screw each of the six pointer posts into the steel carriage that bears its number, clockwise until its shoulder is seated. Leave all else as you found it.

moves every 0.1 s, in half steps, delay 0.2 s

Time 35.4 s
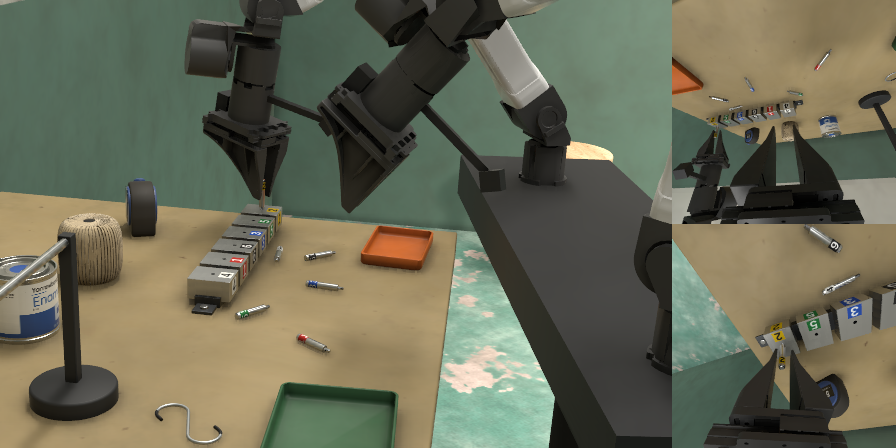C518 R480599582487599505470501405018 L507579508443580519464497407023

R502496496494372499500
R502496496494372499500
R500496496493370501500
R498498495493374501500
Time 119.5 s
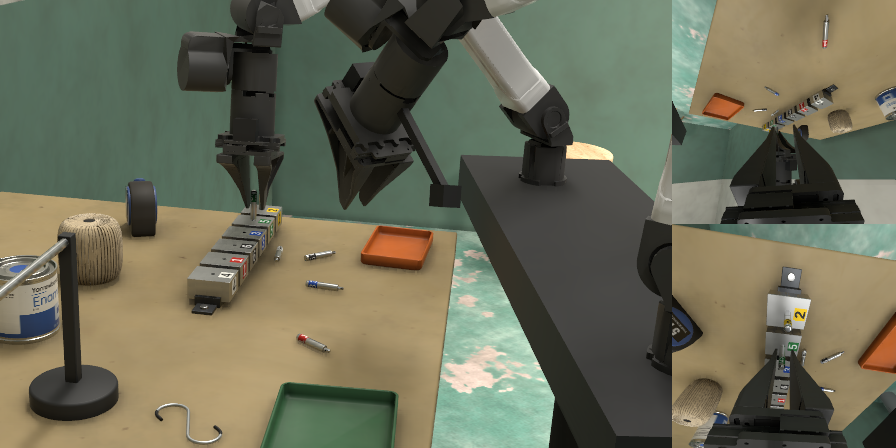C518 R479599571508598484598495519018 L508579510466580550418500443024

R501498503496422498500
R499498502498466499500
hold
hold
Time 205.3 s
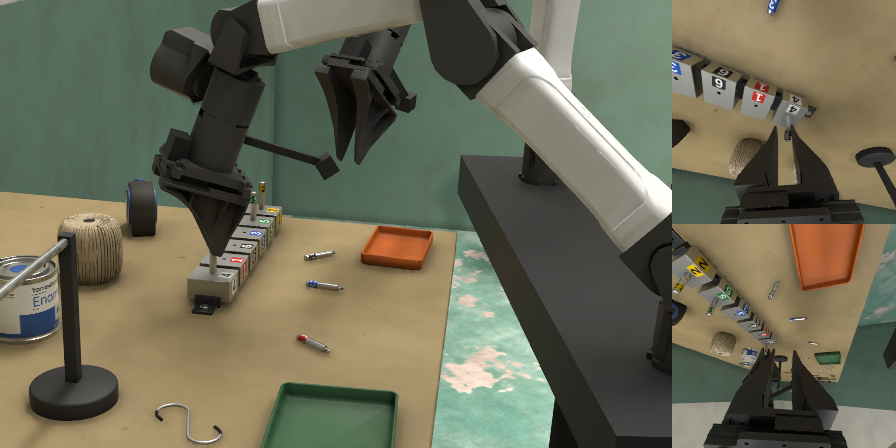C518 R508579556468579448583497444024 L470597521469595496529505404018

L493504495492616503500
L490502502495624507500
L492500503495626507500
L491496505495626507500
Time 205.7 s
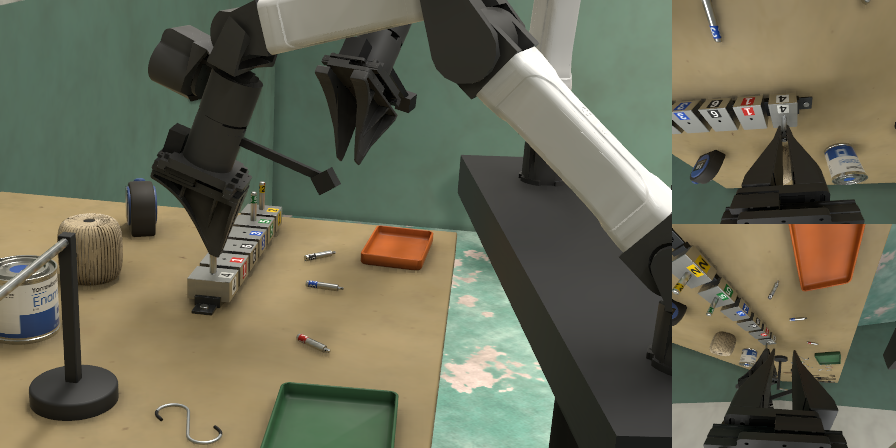C518 R508579556468579448583497444024 L470597519472595511461499408007

L492494503495622507500
L493494506494602508511
L493496501495526507500
L491500496498446504500
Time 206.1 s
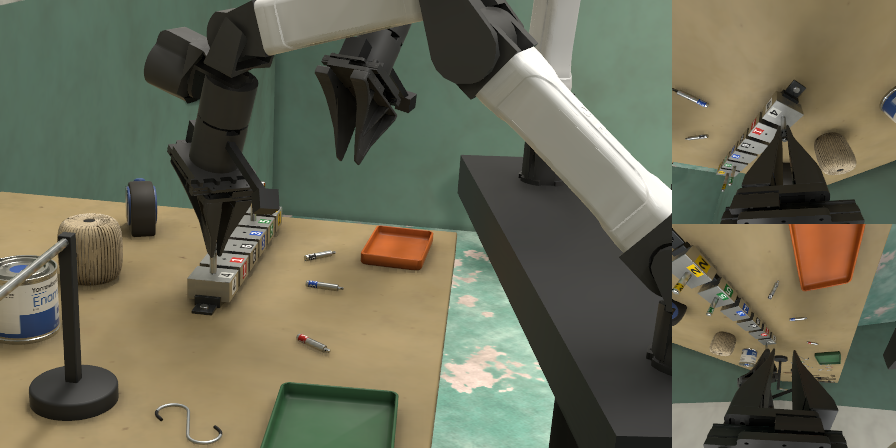C518 R508579556468579448583497444024 L470597520485595527407496463007

L491502496502396501500
L493502497504380502500
L491498496506374502500
L492494494506372501500
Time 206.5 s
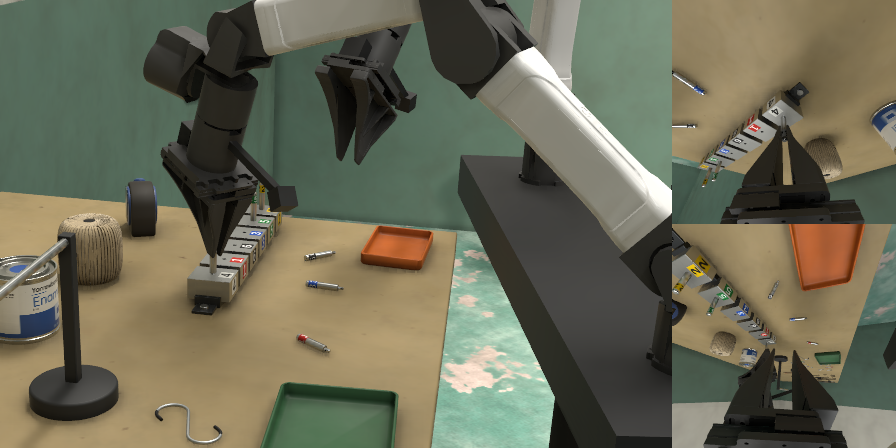C518 R508579556468579448583497444024 L470598519473595515449499414018

L494488498508376501500
L496490500508396501482
L497500503504476502500
L499506506497558501500
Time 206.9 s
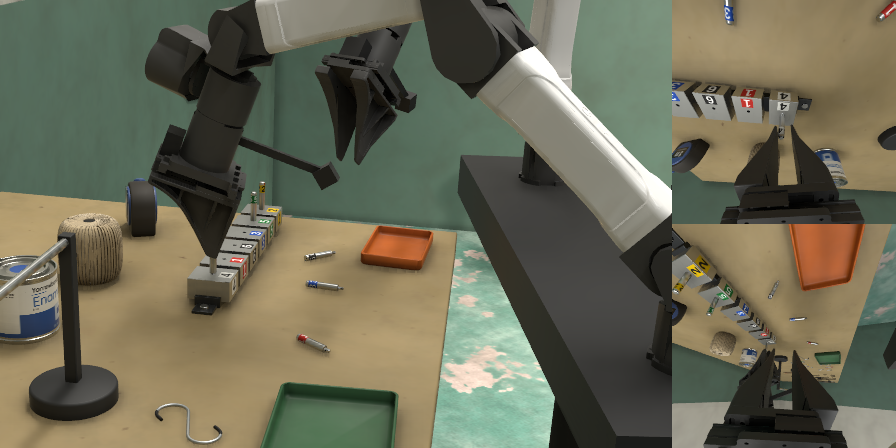C518 R508579556468579448583497444024 L469597519469595499520505402008

L501508503492606503500
L500508500492622503500
L500506500491626505500
L499502502489626504500
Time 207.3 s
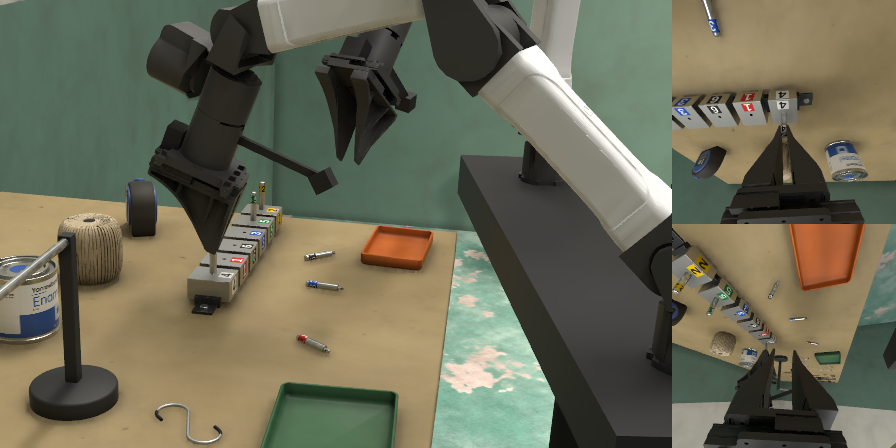C518 R508579556468579448583497444024 L469597520470595512461500408007

L500500500489620504500
L497500497491602505511
L496502494494530504500
L496506494498448499500
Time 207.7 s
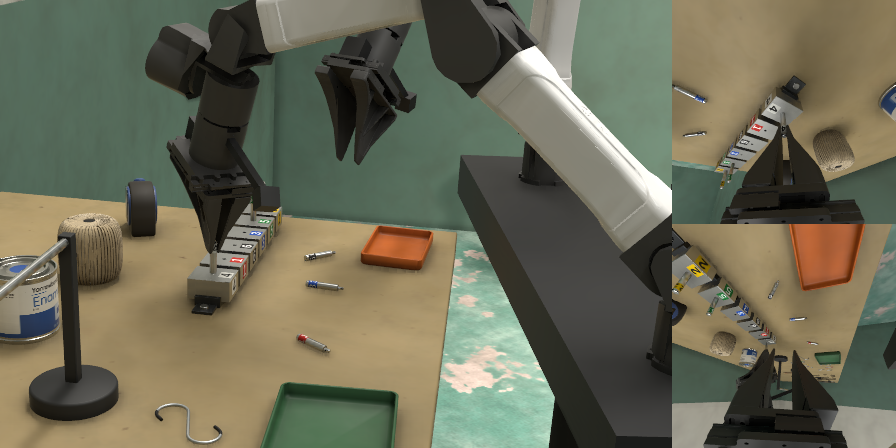C518 R508579556468579448583497444024 L469597520484595527406494467018

L498508495503394497500
L503508499508378497500
L502502494509372495500
L501488498510374498500
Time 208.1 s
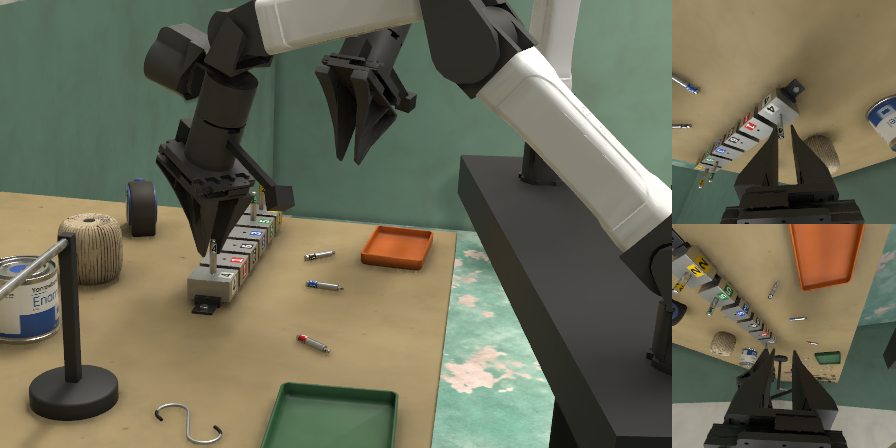C518 R508579556468579448583497444024 L469598519473595516440497420018

L497484501511378500500
L496488500508396501482
L498496506504474502500
L498504504497558501500
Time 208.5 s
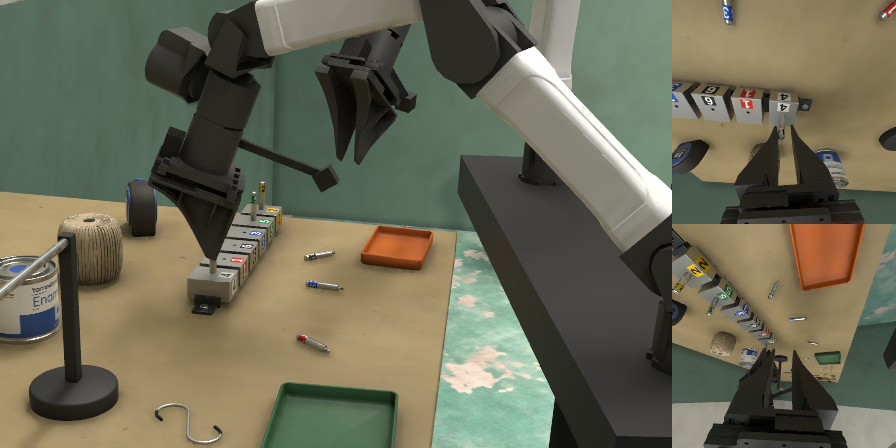C518 R508579556468579448583497444024 L470596520469595498520505402009

L500508504492608503500
L497508501491622505500
L497506501491624505500
L501502503489626504500
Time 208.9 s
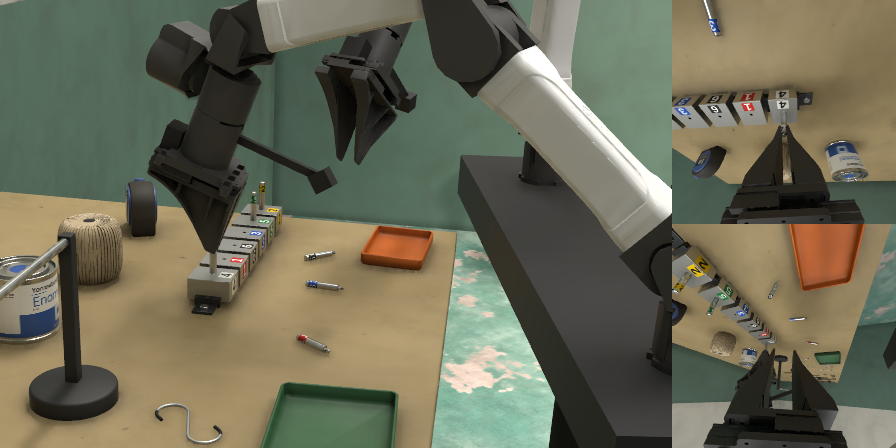C518 R508579556468579448583497444024 L469596520470595512461500408006

L500500500489622504500
L497500497491602505511
L496504494494528504500
L495508491497446501500
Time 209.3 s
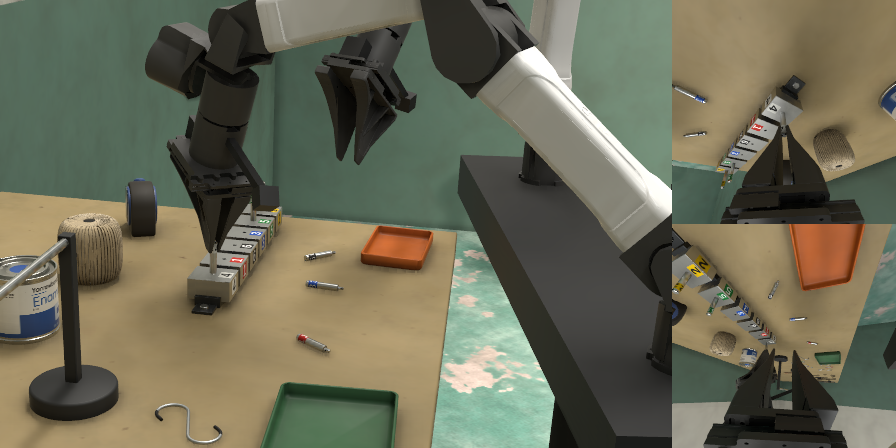C518 R508579556468579448583497444024 L470597521485595528407496464007

L497508492503394497500
L502502496506378496500
L500492496508372497500
L499486497509374500500
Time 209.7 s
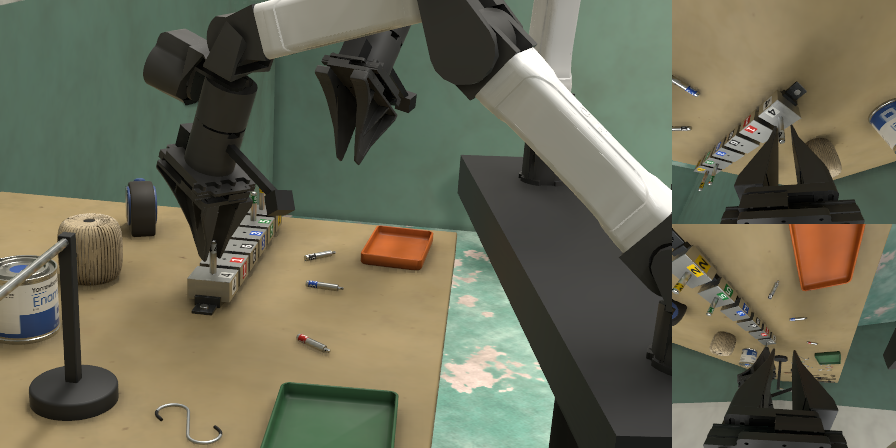C518 R508579556468579448583497444024 L469599519474595516440498420017

L499484502509380500500
L496484498508396501482
L494492504505474504500
L499504502497558503500
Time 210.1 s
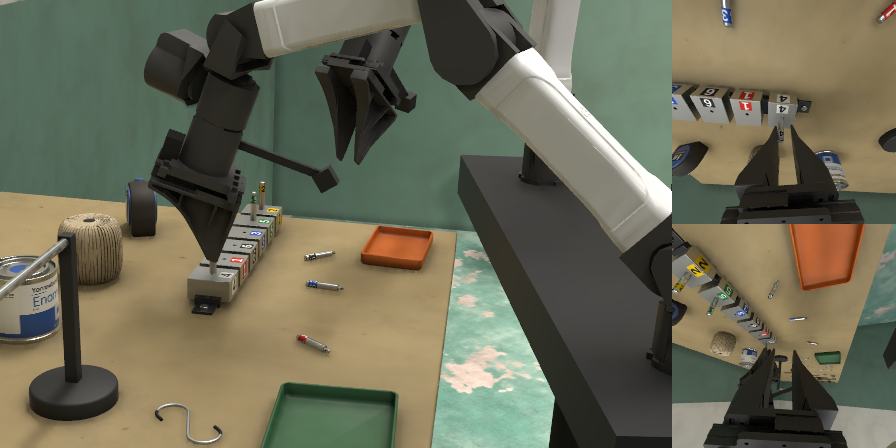C518 R508579556468579448583497444024 L470597519469595498520504402007

L498506504492608503500
L499506502492622503500
L498502499492624503500
L501498503491624505500
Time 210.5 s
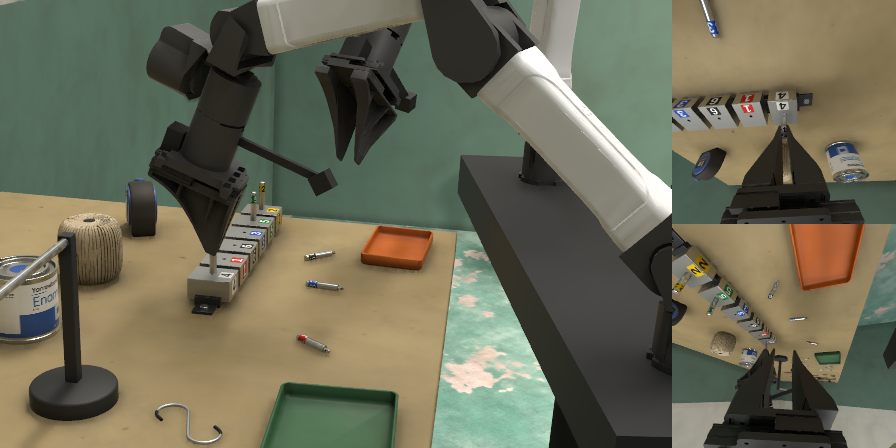C518 R508579556468579448583497444024 L469597520471595512460499408007

L501496503491620505500
L499498497491602505511
L495500496494526504500
L494504493497446501500
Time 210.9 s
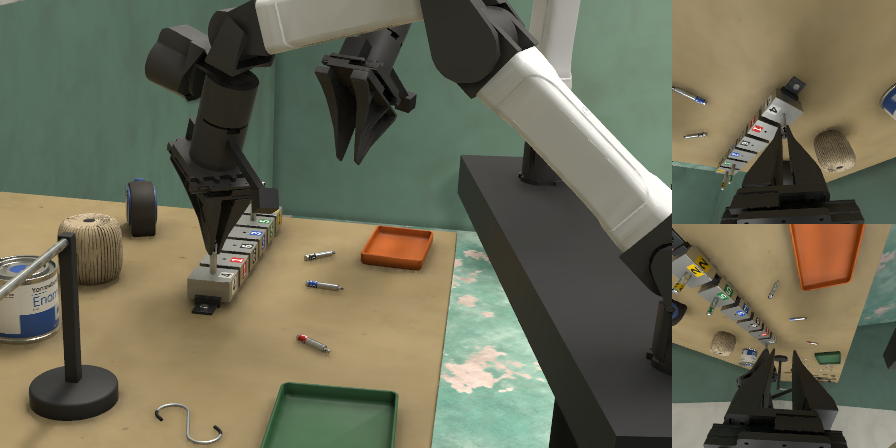C518 R508579556468579448583497444024 L470597520484595527407495464015

L495506496505394498500
L502506496508376497500
L503498499508374497500
L499486497509374500500
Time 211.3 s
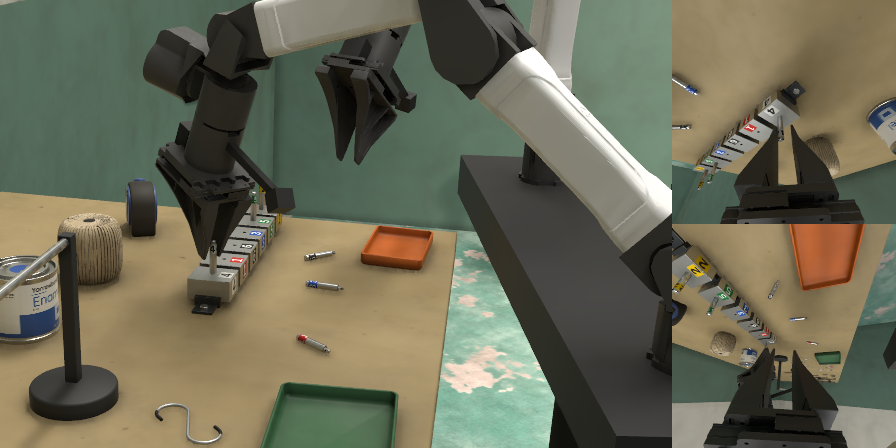C518 R508579556468579448583497444024 L469599519474595516440497420018

L498482499511378500500
L497484501510390502500
L495486502506430502500
L494490499501470503500
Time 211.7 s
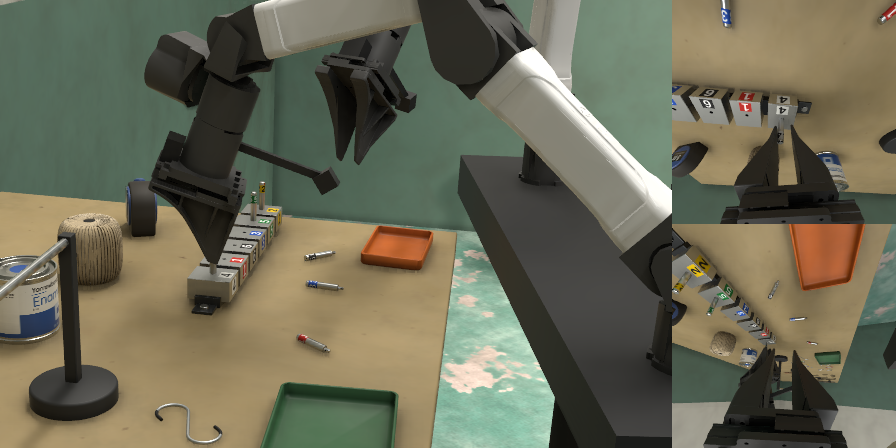C518 R508579556468579448583497444024 L470598519470595498518504402018

hold
hold
L505508509496546500482
L508512517493594501500
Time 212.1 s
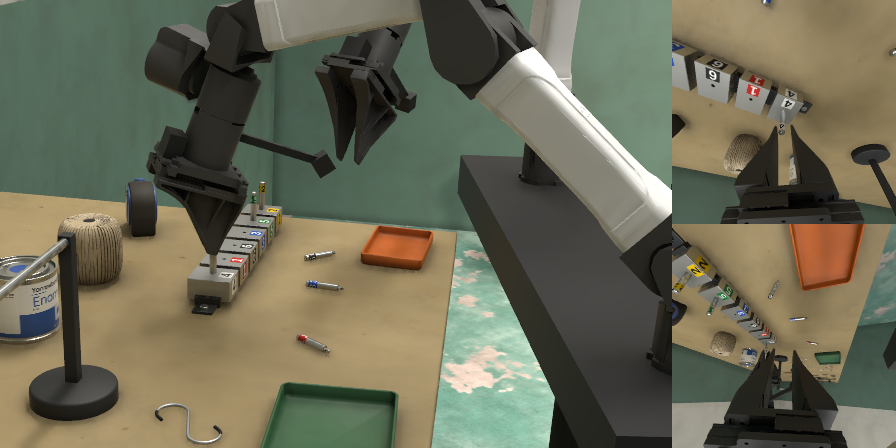C518 R508579556468579448583497444024 L469596519469595495531505405018

L508512508491618500500
L504512502491622500500
L506508502491626500500
L504504500491626500500
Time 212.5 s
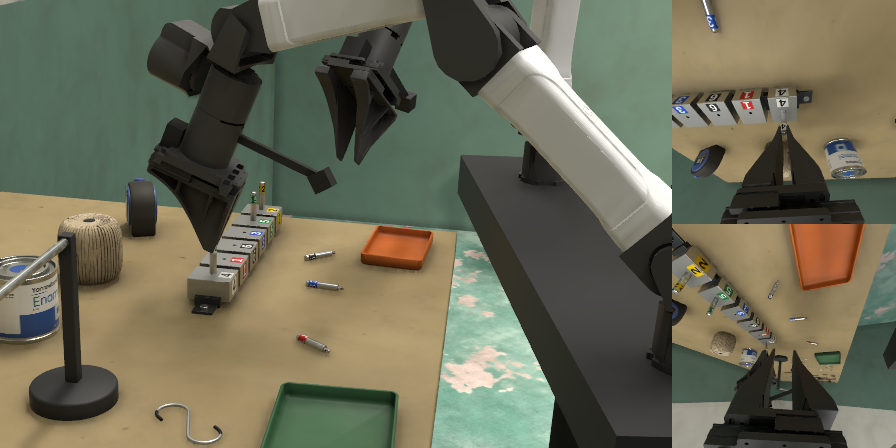C518 R508579556468579448583497444024 L469596520469594512461499408006

L504502500490622502500
L503502499489602504511
L500506491492526503500
L498510490496446498500
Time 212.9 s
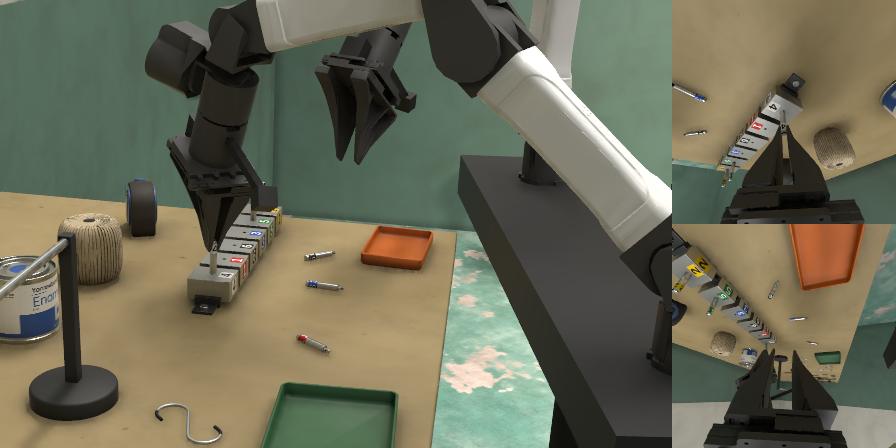C518 R508579556468579448583497444024 L469596521484595528407494464013

L503510497502396494500
L508504508508380497500
L509500508508376497500
L507492503510374498500
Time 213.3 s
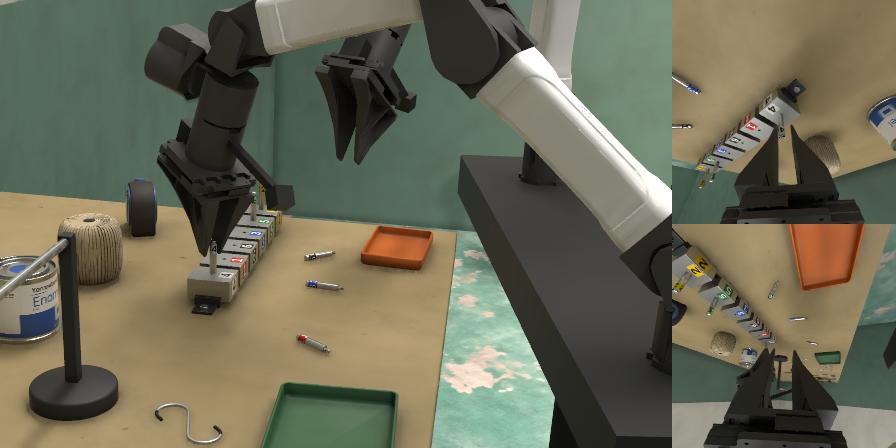C518 R508579556468579448583497444024 L469598521473595517439497421017

L501484503510378498500
L500486504509398500482
L495492507504474502500
L495504511501558503500
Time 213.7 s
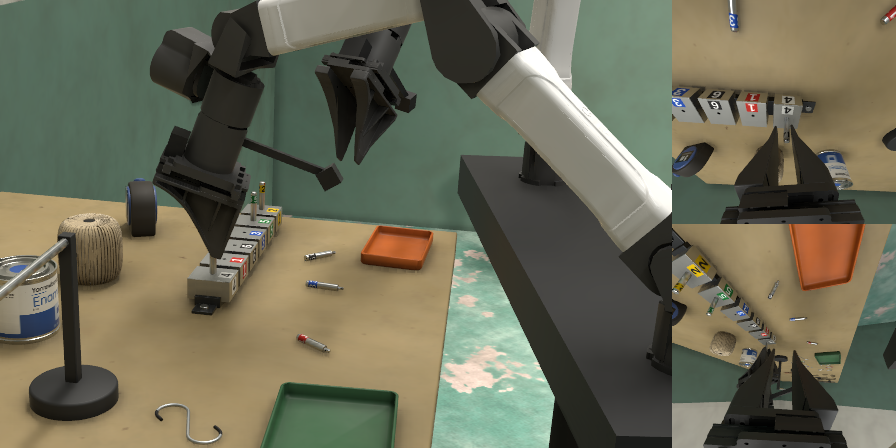C518 R508579556468579448583497444024 L471597520470595498515502401008

L491506505498606506500
L488506503498622506500
L489504506495624507500
L491498507495626507500
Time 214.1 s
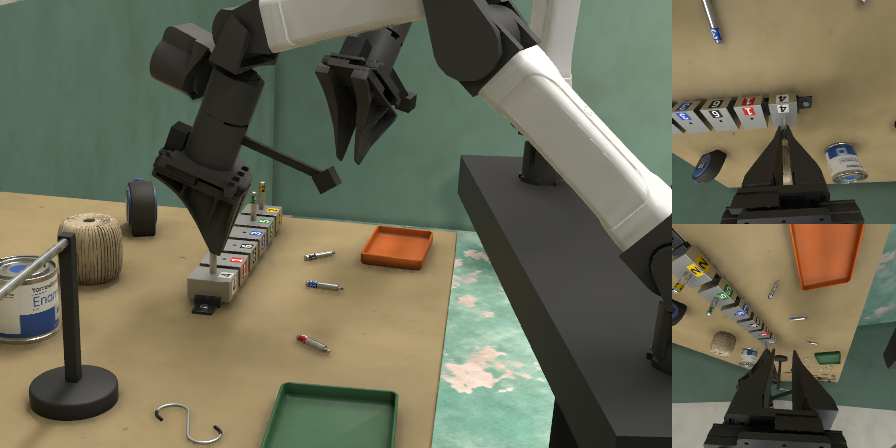C518 R508579556468579448583497444024 L471597519473595513451499413007

L489498504494622508500
L491498507494602508511
L489500504498528506500
L492504503501446503500
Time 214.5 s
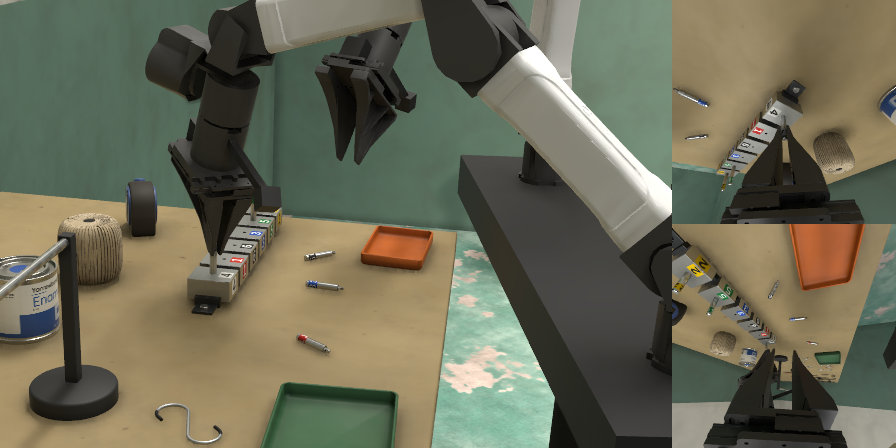C518 R508579556468579448583497444024 L470597520484595526407495464016

L499506506505398498500
L507506509508382497500
L507496509510378498500
L504490506510376498500
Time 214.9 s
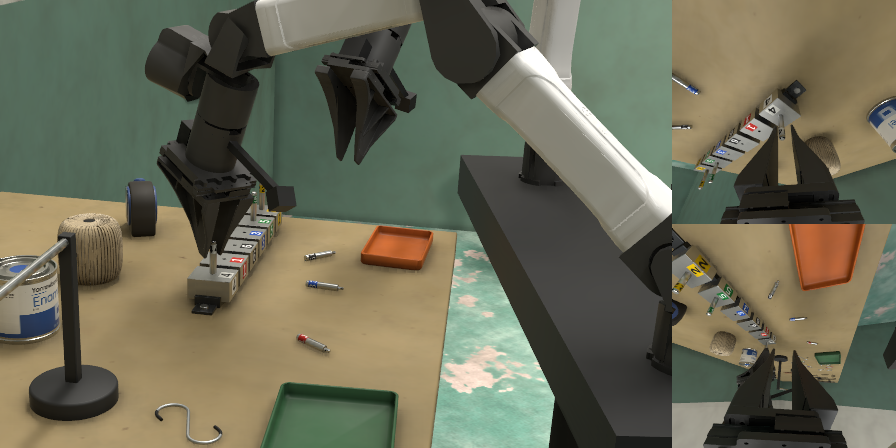C518 R508579556468579448583497444024 L470598520474595517439497421018

L501486503510376498500
L498488504509396500482
L498500506504476502500
L503514503497558501500
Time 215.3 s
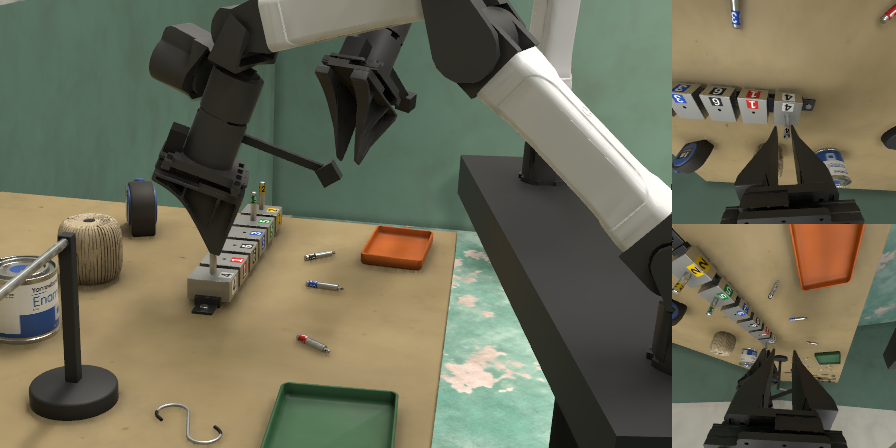C518 R508579556468579448583497444024 L470595520469595497519503402008

L498516506495608502500
L495514502495620502500
L495512502494624504500
L496508505494626504500
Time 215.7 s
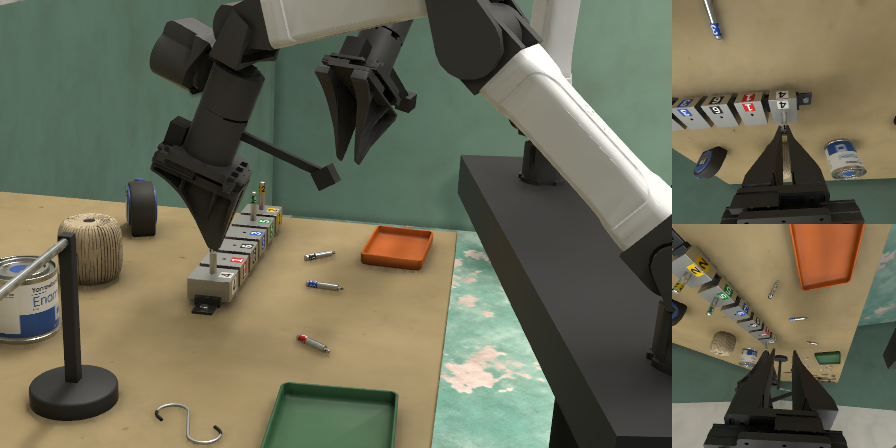C518 R508579556468579448583497444024 L470596520471595511461499408007

L496508505491622505500
L497508503491602505511
L494510498496528505500
L496512498502444501500
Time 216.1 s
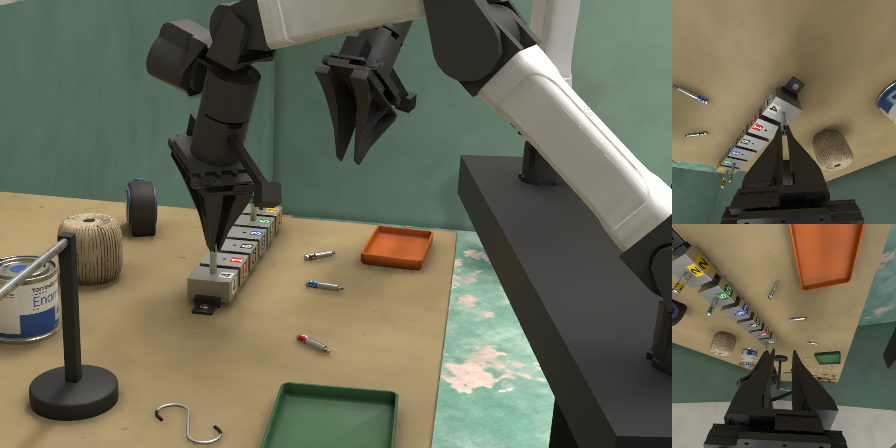C518 R508579556468579448583497444024 L470596520484595526407494464018

L504512506506396496500
L505502509509380495500
L504494511510378498500
L501490507511376500500
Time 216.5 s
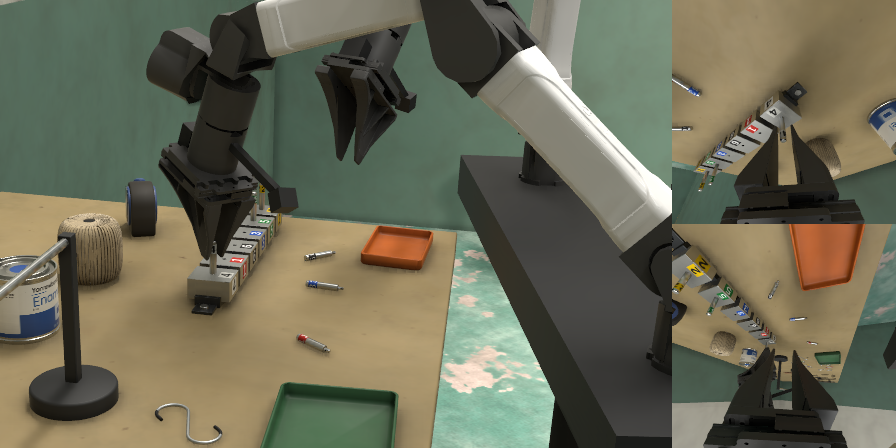C518 R508579556468579448583497444024 L470598520474595516439497421018

L500490504511380500500
L499490502509398500482
L498494506504472500500
L495502511499556502500
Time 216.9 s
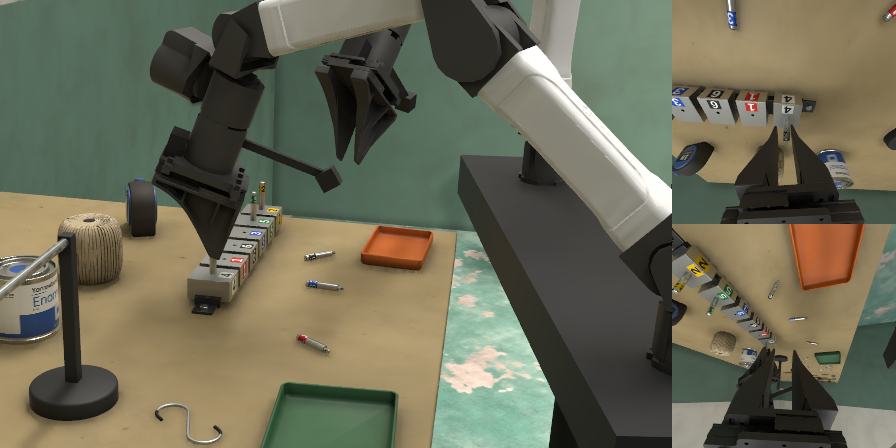C518 R508579556468579448583497444024 L471597520469595498515503401009

L491504505496606505500
L488504502496620505500
L489502504496624505500
L491496507495628507500
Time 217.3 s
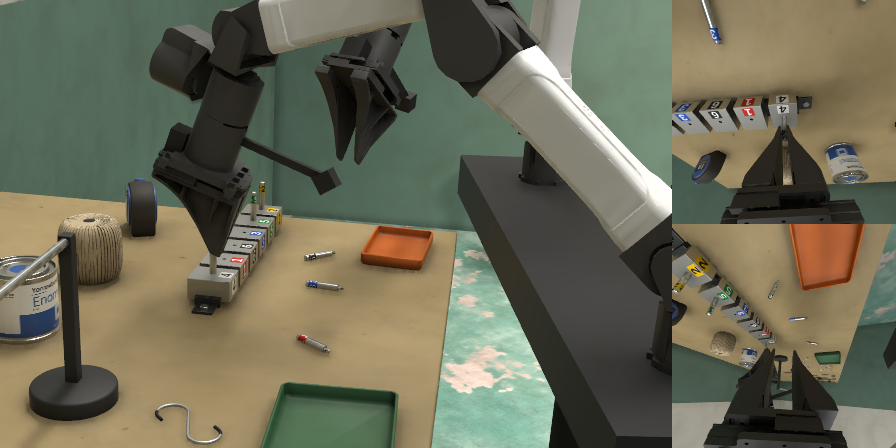C518 R508579556468579448583497444024 L471597519472595510461499408007

L491496507494624508500
L491496505495604507511
L492498503498528506500
L493504501501446503500
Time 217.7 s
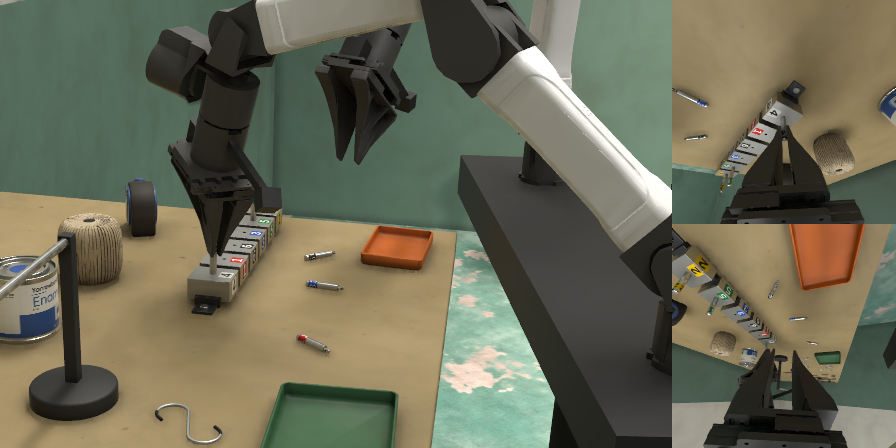C518 R508579556468579448583497444024 L470597520485595526406494467018

L500506504505396498500
L506500511510382498500
L506492511510378498500
L504486506509378500500
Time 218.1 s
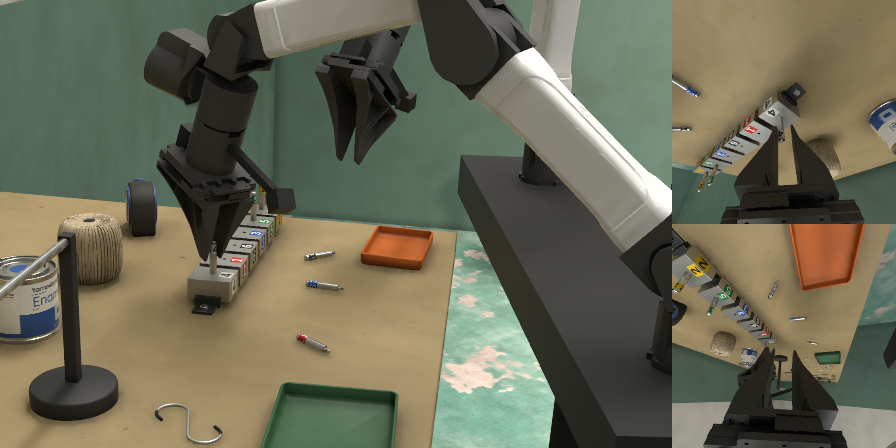C518 R508579556468579448583497444024 L470598520474595516440497420018

L500482504509378500500
L498484504508390501500
L494488504506430502500
L497500501502470501500
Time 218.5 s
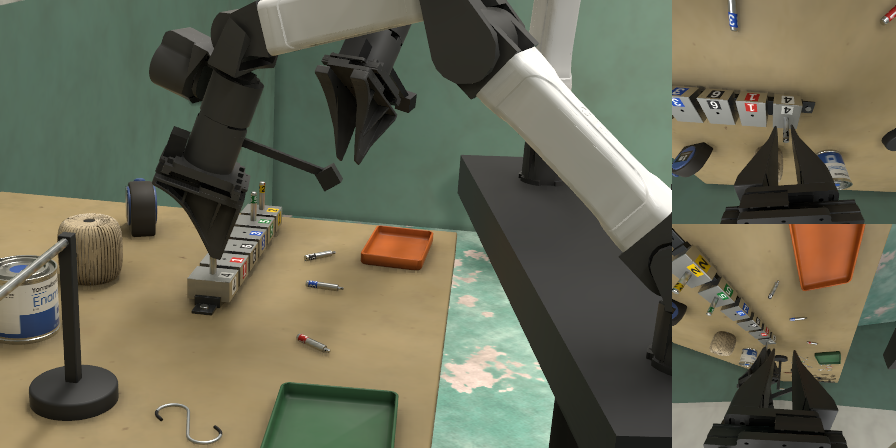C518 R508579556468579448583497444024 L471596521469595498517503401018

L502508501
hold
L503512499498506499482
L501518494496542498500
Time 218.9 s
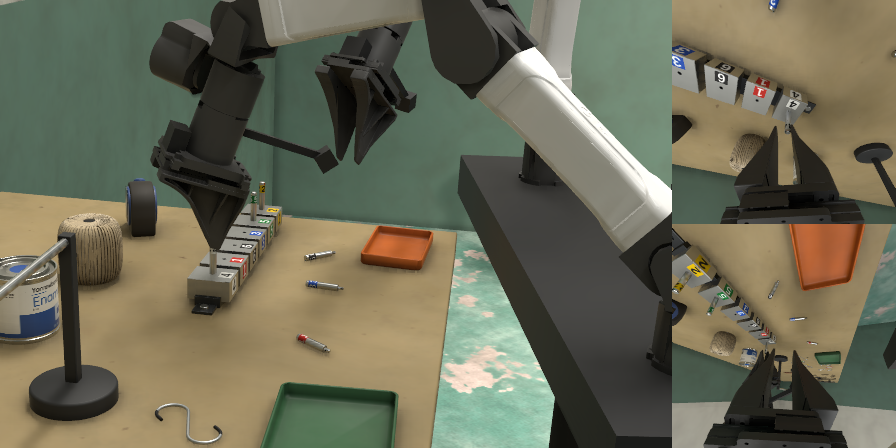C518 R508579556468579448583497444024 L470595521469595496529505404016

L494520498497584501500
L495522502495612502500
L496520505492624503500
L499516508492626503500
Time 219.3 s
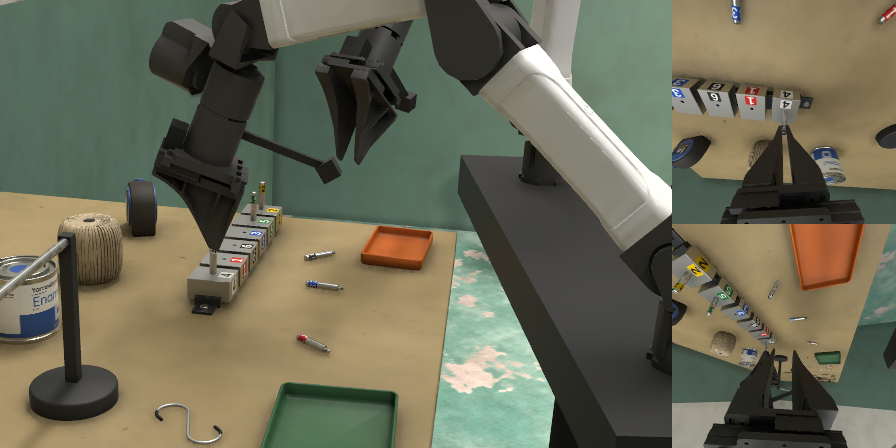C518 R508579556468579448583497444024 L470595520470595509471500404006

L500514511491628505500
L500512511491624505500
L500512511492606503511
L500516509497532501500
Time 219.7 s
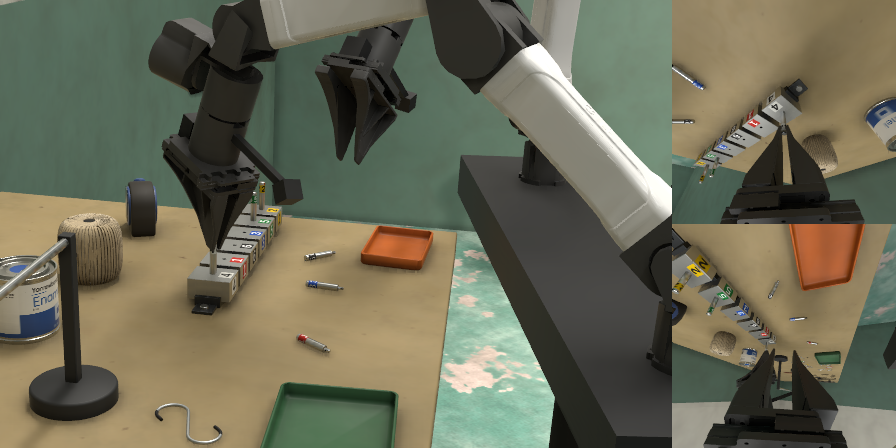C518 R508579556468579448583497444024 L470596520482595525410494457007

L498518504503446499500
L500516500506396496500
L500506500508380497500
L498498495510372498500
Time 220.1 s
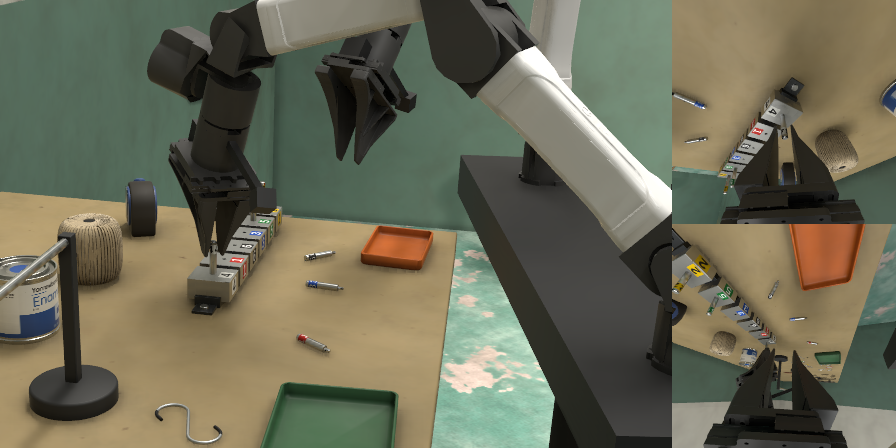C518 R508579556468579448583497444024 L470598520477595521423495436017

L496492489510370498500
L496490494510378498500
L496490494509394500482
L494500498504472502500
